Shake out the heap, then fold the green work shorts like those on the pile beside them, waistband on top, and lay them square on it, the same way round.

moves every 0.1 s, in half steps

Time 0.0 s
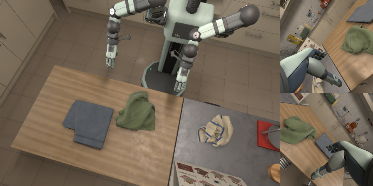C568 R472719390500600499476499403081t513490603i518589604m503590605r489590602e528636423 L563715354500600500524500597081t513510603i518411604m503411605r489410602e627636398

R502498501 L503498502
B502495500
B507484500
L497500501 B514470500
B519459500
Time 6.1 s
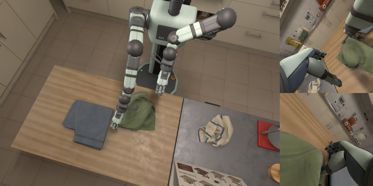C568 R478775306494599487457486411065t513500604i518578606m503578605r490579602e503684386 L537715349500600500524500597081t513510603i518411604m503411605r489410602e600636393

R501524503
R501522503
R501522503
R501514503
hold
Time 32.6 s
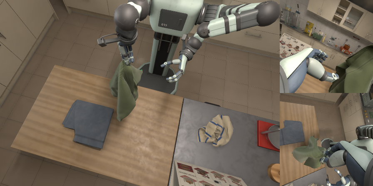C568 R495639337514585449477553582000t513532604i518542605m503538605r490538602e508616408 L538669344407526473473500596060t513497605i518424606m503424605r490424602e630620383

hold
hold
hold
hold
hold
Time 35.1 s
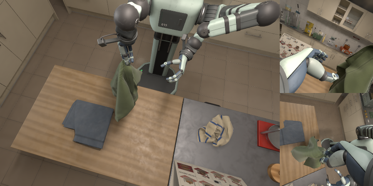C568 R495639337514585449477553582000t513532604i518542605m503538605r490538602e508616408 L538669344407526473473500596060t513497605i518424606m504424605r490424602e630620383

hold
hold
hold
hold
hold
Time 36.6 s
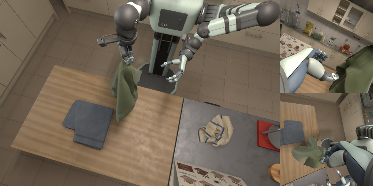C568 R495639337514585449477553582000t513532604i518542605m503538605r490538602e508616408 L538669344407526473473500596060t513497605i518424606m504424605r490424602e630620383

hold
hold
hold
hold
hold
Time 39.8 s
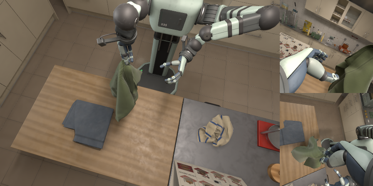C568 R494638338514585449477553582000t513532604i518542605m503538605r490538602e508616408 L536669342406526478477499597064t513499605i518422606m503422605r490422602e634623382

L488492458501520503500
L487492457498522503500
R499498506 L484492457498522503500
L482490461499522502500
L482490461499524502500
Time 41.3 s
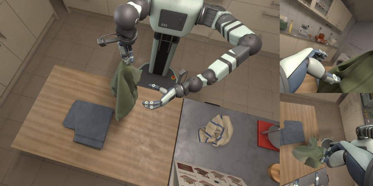C568 R495638337514585449476553582000t513532604i518542605m503538605r490538602e508616409 L515667316408521533534500594074t513504604i518417606m503418605r490417602e626645366

L466502486499514502500
L478500494499508502500
L492500502500502500500
hold
hold
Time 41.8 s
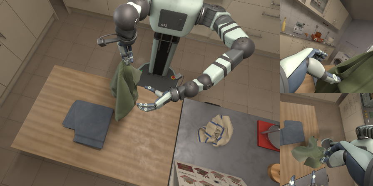C568 R495638337514585449476553582000t513532604i518542605m503538605r490538602e509616409 L511668314410520538539500592074t513504604i518417606m503418605r490417602e620648364

hold
hold
L500498500
L500498500
hold
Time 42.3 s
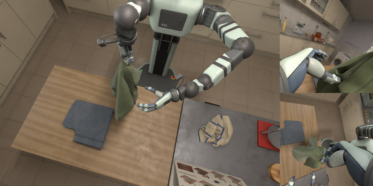C568 R495639337514585449477553582000t513532604i518542605m503538605r490538602e508616409 L511668314410520538538500592074t513504604i518417606m503418605r490417602e620648364

hold
hold
hold
L501500503
hold
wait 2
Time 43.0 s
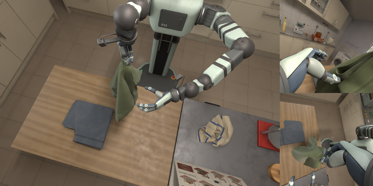C568 R495638337514585449477553582000t513532604i518542605m503538605r490538602e509616409 L511668314410520538538500592074t513504604i518417606m503418605r490417602e620648364

hold
hold
hold
hold
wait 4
L488498509t500498500i500501500m500502500r500502500
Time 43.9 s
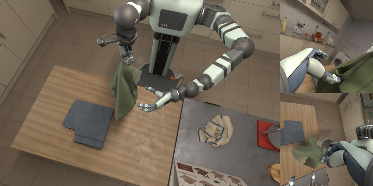C568 R495638337514585449476553582000t513532604i518542605m503538605r490538602e509616409 L511668314410520538538500592074t513504604i518417606m503418605r490417602e620648364

L476500516t500497500m500501500
L470500519t500489501i500505501m500503500
L470500519t499500500i500501500m500501500
L471500517t500502500
L471500520
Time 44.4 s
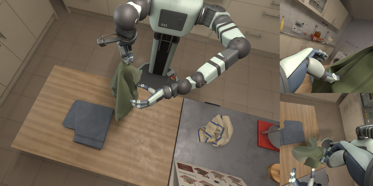C568 R495638337514585449477553582000t513532604i518542605m503538605r490538602e509616409 L503668318410520538538500592068t512501605i518420606m503420605r490419602e615647363

L472500518
L473500517
L484500511
hold
hold
hold
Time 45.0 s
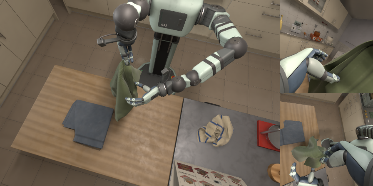C568 R495638337514585449477553582000t513532604i518542605m503538605r490538602e509616409 L498669320410520538538500592070t513502605i518419606m503420605r490419602e611647363

hold
hold
L501496505
hold
hold
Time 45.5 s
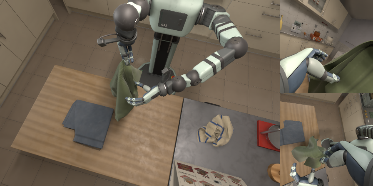C568 R495638337514585449477553582000t513532604i518542605m503538605r490538602e509616409 L499668321410520538538500592070t513502605i518419606m503420605r490419602e612647363

hold
hold
hold
hold
hold
hold
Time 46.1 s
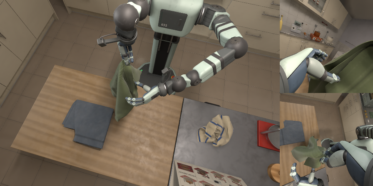C568 R495638337514585449477553582000t513532604i518542605m503538605r490538602e509616409 L499668321410520538538500592070t513502605i518419606m503420605r490419602e612647363

hold
hold
hold
hold
Lt500498500i500502500m500504500r500504500
Lt500497500i500504500m500505500r500505500
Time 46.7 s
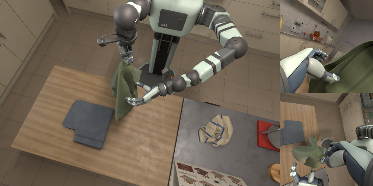C568 R495638337514585449477553582000t513532604i518542605m503538605r490538602e509616409 L499668321410520538538500592067t513501605i518420606m503422605r490421602e612647363

Lt500497500m500505500r500505500
Lt500497500i500504500m500505500r500505500
Lt500497500i500504500m500505500r500505500
Lt500497500i500504500m500505500r500505500
Lt500497500i500504500m500505500r500505500
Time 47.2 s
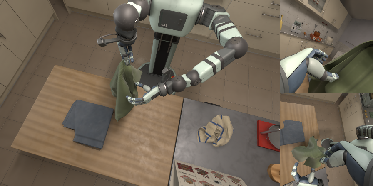C568 R495638337514585449477553582000t513532604i518542605m503538605r490538602e509616409 L499668321410520538538500592056t513496605i518427606m504429605r490428602e612647363

Lt500497500i500504500m500505500r500505500
Lt500497500i500504500m500505500r500505500
Lt500497500i500504500m500505500r500505500
Lt500497500i500504500m500505500r500505500
Lt500497500i500505500m500505500r500505500
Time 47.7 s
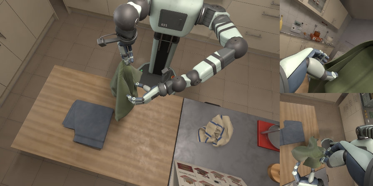C568 R495638337514585449477553582000t513532604i518542605m503538605r490538602e509616409 L499668321410520538538500592045t513492605i518433606m504437605r490436602e612647363

Lt500496500i500505500m500505500r500505500
Lt500496500i500505500m500505500r500505500
Lt500496500i500506500m500505500r500505500
Lt500495500i500506500m500505500r500505500
Lt500495500i500506500m500505500r500505500
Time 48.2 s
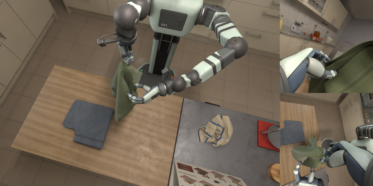C568 R495638337514585449477553582000t513532604i518542605m503538605r490538602e509616409 L499668321410520538538500592031t513486605i518441606m504445605r490444602e612647363

Lt500494500i500506500m500505500r500505500
Lt500494500i500506500m500505500r500505500
Lt500493500i500506500m500505500r500505500
Lt500493500i500506500m500505500r500505500
Lt500493500i500507500m500505500r500505500
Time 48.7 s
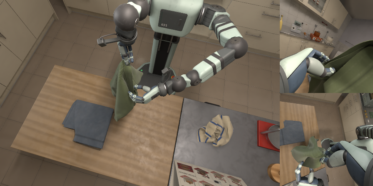C568 R495638337514585449477553582000t513532604i518542605m503538605r490538602e509616409 L499668321410520538538500592014t513477605i518450606m504452606r490451602e612647363

Lt500493500i500507500m500505500r500505500
Lt499493500i500507500m500505500r500505500
Lt499493500i500507499m500506500r500505500
Lt500493500i500507498m500506500r500505500
Lt500492499m500505499r500505500
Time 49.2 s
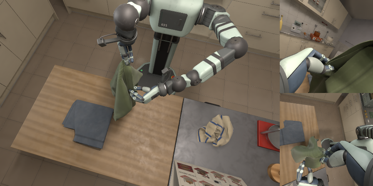C568 R495638337514585449477553582000t513532604i518542605m503538605r490538602e509616409 L499668321410520538538500592001t513471606i518458606m503458607r490459603e612647363

Lt501487496i499506497
Lt503470486i498516492m501510494
Lt506457474i496525486m501514491
Lt507454469i496528483m502516490
Lr500501500
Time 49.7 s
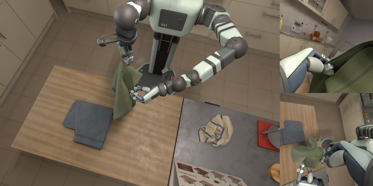C568 R495638337514585449477553582000t513532604i518542605m503538605r490538602e509616409 L499668321410520538538500592000t514468605i518457606m503460606r490461602e612647363

hold
hold
hold
hold
hold
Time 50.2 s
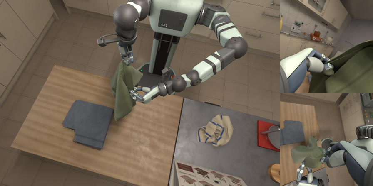C568 R495638337514585449477553582000t513532604i518542605m503538605r490538602e509616409 L499668321410520538538500592000t514467605i519457606m503460606r490462602e612647363

hold
hold
hold
R504500505498488499500 L513494501497500493500
R507500504498476499500 L526490499491500488500
R506500506500474500500 L532486498489498487500
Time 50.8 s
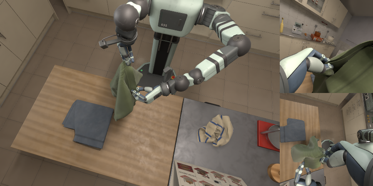C568 R496639337521585451468553578000t513532604i518542605m503538605r490538602e508615410 L502668320411527537538501592000t514467605i519457606m503460606r490462602e613644364

R508500507500474500500 L532486498490498485500
R507500504502472501500 L530486497490498485500
R506502501501472503500 L530486497490498485500e514482511
R506502501501472503500 L533486496490498485500
R508500502502472501500 L534482497490498485500
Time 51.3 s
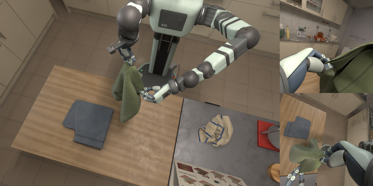C568 R498639337531586459447551568000t513532604i518542605m503538605r490538602e508615410 L511665318415542531537504593000t514467605i519457606m503460606r490462602e619637368

R509500505502472501500 L533480499490498485500
R509502505502474501500 L532478501490498485500
R507500504501474503500 L533476504490498485500
R505500503502472504500 L531474503490498485500
R506500501502472504500i496472483 L531474503490498485500
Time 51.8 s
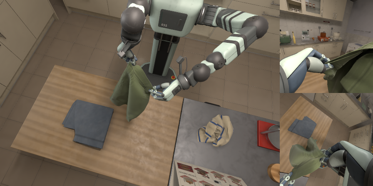C568 R500640337539588471430548553000t513532604i518542606m503538605r490538602e508615410 L520659317422557525536508593000t514467605i519457606m503460606r490462602e623629374

R508502502502472504500 L531472503490498485500
R508502502501472505500 L529472506492498486500
R508500502501474505500 L528470508492498486500
R507500504501474505500 L525468508490498485500
R507500504501474505500 L523470509490498485500
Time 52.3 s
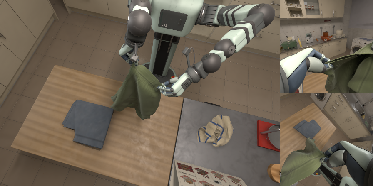C568 R503641337540590484416544534000t513532604i518542606m503538605r490538602e510615410 L529652318430569518535511593000t514467605i519457606m503461606r490462602e625621381

R507500504503472507500 L522470511490498485500
R508500502503472507500 L519470511490498485500
R508502502500472507500 L516470512489498487500
R508502502500472507500 L516470512490498485500
R509500505499474509500 L515472514490498485500
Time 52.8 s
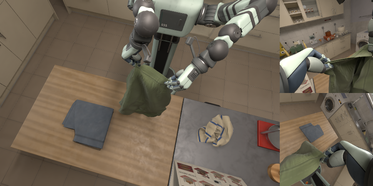C568 R505642337537593496408537511000t513532604i518542606m503538605r490538602e512615410 L534644320440580510535514593000t514467605i519457606m503461606r490462602e624613388

R508500502499474509500 L513472513490498485500
R508500502501472510500 L512474514490498485500
R508500502499472509500e504502498 L511476513490498485500
R508500502498474511500e505498503 L509478512490498485500
R507500504498476511500e508498502 L506478513491498488500
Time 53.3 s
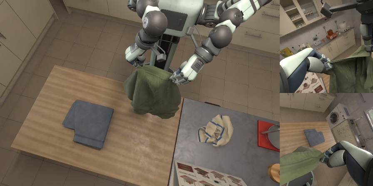C568 R507642336527596504405527486000t513533604i518542606m503538605r490538602e515614412 L538639322452588501535518592000t514467605i519457606m504461605r490462602e621608396

R504500505500484504500 L504486509495500492500
L501494505498500496500
hold
hold
hold
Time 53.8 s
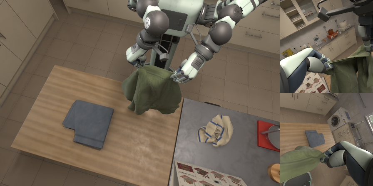C568 R508643336526596505405527482000t513533604i518542606m503538605r490538602e515614412 L538638322454589500535518592000t514467605i519457606m504461605r490462602e620606398

L501498505
hold
hold
hold
hold
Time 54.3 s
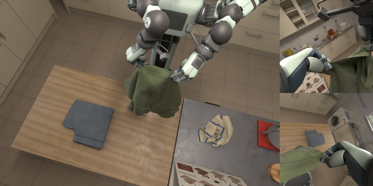C568 R508643336526596505405527482000t513533604i518542606m503538605r490538602e515614412 L538638323454589500535518592000t514467605i519457606m504461605r490462602e620606398

hold
hold
hold
hold
hold
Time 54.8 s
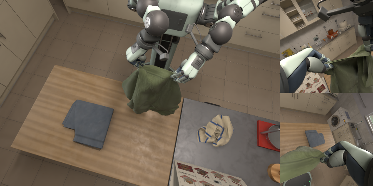C568 R508643336526596505405527482000t513533604i518542606m503538605r490538602e515614412 L538638323454589500535518592000t514467605i519457606m504461605r490462602e620606398

hold
hold
hold
hold
hold
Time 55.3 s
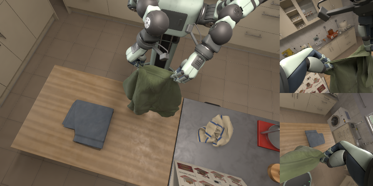C568 R508643336526596505405527482000t513533604i518542606m503538605r490538602e515614412 L538638322454589500535518592000t514467605i519457606m504461605r490462602e620606398

hold
hold
hold
hold
hold
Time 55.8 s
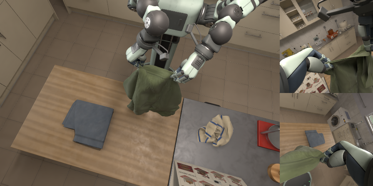C568 R508643336526596505405527482000t513533604i518542606m503538605r490538602e515614412 L538638323454589500535518592000t514467605i519457606m504461605r490462602e620606398

hold
hold
hold
hold
hold
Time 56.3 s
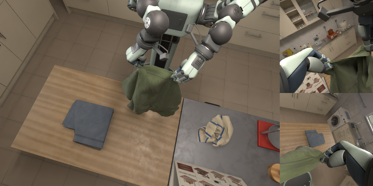C568 R508643336526596505405527482000t513533604i518542606m503538605r490538602e515614412 L538638323454589500535518592000t514467605i519457606m504461605r490462602e620606398

hold
hold
hold
hold
hold
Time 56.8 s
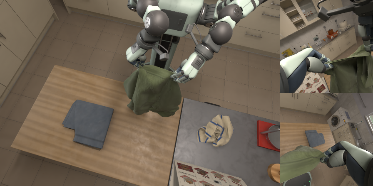C568 R508643336526596505405527482000t513533604i518542606m503538605r490538602e515614412 L538638323454589500535518592000t514467605i519457606m504461605r490462602e620606398

hold
hold
hold
hold
hold
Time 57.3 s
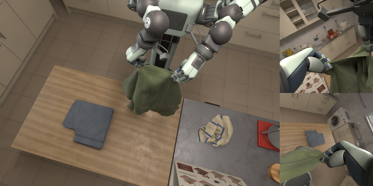C568 R508643336526596505405527482000t513533604i518542606m503538605r490538602e515614412 L538638323454589500535518592000t514467605i519457606m504461605r490462602e620606398

hold
hold
hold
hold
hold
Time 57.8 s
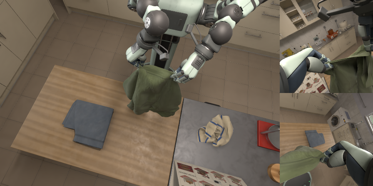C568 R508643336526596505405527482000t513533604i518542606m503538605r490538602e515614412 L538638323454589500535518592000t514467605i519457606m504461605r490462602e620606398

hold
hold
hold
hold
hold
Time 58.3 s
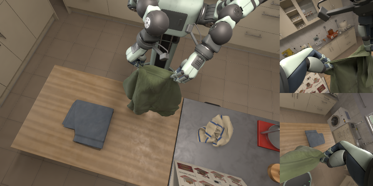C568 R508643336526596505405527482000t513533604i518542606m503538605r490538602e515614412 L538638323454589500535518592000t514467605i519457606m504461605r490462602e620606398

hold
hold
hold
hold
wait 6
R500500504t506538476i496475485m502489493r499502500
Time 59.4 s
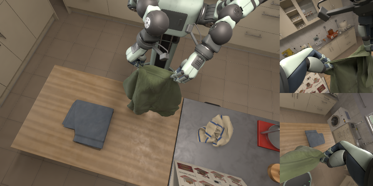C568 R508643336526596505405527482000t513533604i518542606m503538605r490538602e515614412 L538638323454589500535518592000t514467605i519457606m504461605r490462602e620606398

Rt502521490i499490495m500502498r499510501
Rt500494500i499511500m500517501r499519501
Rt499482501i499519501m500521501r500519500
Rt499479501i498519499m501518500r501516499
Ri498514498m501513499
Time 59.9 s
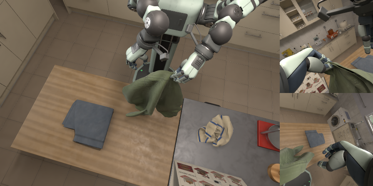C568 R508643336526596505405527482030t513517605i518561606m503559605r489560603e515614412 L538638323454589500535518592000t514467605i519457606m503461605r490462602e620606398

Rt500495500i499505499m500506500
Rr500502500
Ri500499501
hold
R492500505499498497500t500498500i500502500m500502500r500503500 L501492503
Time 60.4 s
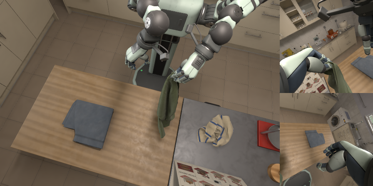C568 R508643336526596505405527482036t513515605i517564606m503563605r489563602e515614412 L538638322454589500535518592000t514467605i519457606m503461605r490462602e620606398

R478504505501492494500t500494500i500506500m500506500r500506500 L505484499
R465508507502490492500t500491500i500509500m500509500r500509500 L511478497
R461508507502490489500t500490500i500510500m500510500r500510500 L512474496
R461508507502488489500 L512474496
R464508506502488489500 L512476496
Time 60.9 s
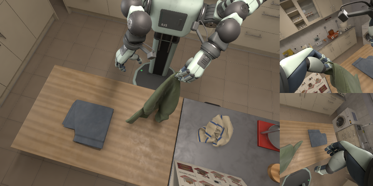C568 R499645337534594510410535473058t512504605i517575606m503575605r489575602e509612413 L541632320454589500535518592000t514467605i519457606m503461605r490462602e620606398

R466508505502488489500 L514476497
R466512505503488490500 L514476497
R469514505501486491500t500496500i500503500m500504500r500504500 L515476495
R473516502492484493500t500493500i500507500m500507500r500507500 L515478495
R476520502489484495500 L514476497
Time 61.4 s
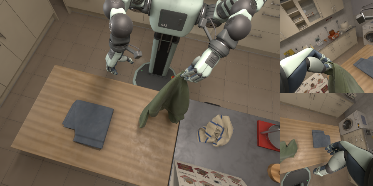C568 R491649337540591513418542461069t512498605i517581606m503580605r489581602e501612413 L545626318454589500535518592000t514467605i519457606m503461605r490462602e620606398

R480522502487482494500 L514474497
R483524501487482494500 L514478497
R479524499487482494500r500501500 L511482497
R480524497487482494500 L508484498
R480524497487482494500 L505488499
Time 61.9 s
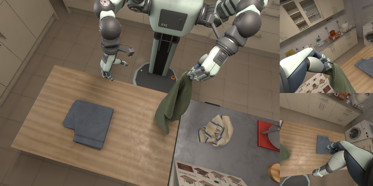C568 R485656336543590510429540442073t512496605i517583606m503582605r489583602e501610416 L548622316454589500535518592000t514467605i519457606m503461605r490462602e618606398

R479524499489482495500 L503492502
R479526499489482495500
R479526499487482494500
R481524500486480496500
R481524500486482496500
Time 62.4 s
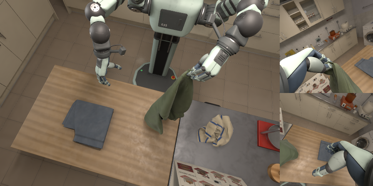C568 R480663334545589507443535426073t512496605i517583606m503582605r489583602e500611415 L548621316454589500535518592000t514467605i519457606m503461605r490462602e618606398

R486524501487482494500
R489522503486486492500
R495518504484494488500
R502516508483500482500e495500501
R507516511481502481500
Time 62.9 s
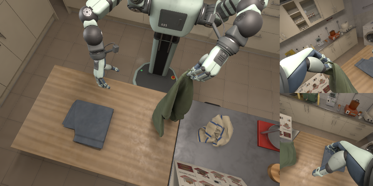C568 R478668334555584497452529417073t512496605i517583606m503582605r489583602e497611416 L548621316454589500535518592000t514467605i519457606m503461605r490462602e618606398

R510516511481502481500
R510514511481502481500
R508514510481502481500
R509516508481502481500
R509516508481502481500
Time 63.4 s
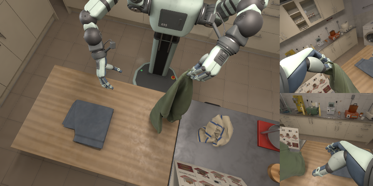C568 R481673336568571482455521413073t512496605i517583606m503582605r489583602e495609418 L548621316454589500535518592000t514467605i519457606m503461605r490462602e618606398

R510516511481500481500
R510516511481500481500
R509516508481502481500
R511516509481502481500
R511516509481502481500
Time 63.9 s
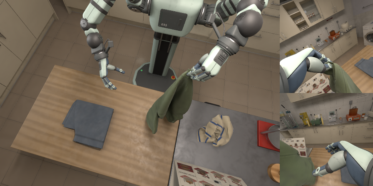C568 R484677337579553469457513411073t512496605i517583606m503582605r489583602e487611419 L548621316454589500535518592000t514467605i519457606m503461605r490462602e618606398

R511516509481502481500
R511518509481500481500
R511516509481500481500
R511518509481502481500
R511516509481502481500
